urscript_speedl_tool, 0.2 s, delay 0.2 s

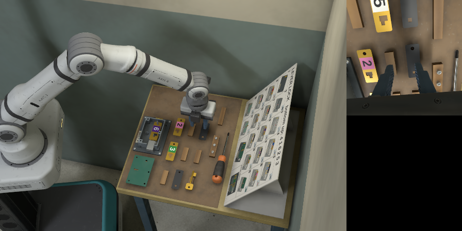R -32 1495 960, -1 100 0, 96 1 -28, 35. Base. Camera 1544, -7 83 55, 100 8 0

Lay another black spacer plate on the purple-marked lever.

speedl(in_tool([0.005, 0.019, 0.004, 0.00, 0.00, 0.00]), a=5)
rq_move(173)
set_base([0.000, 0.000, 0.00])
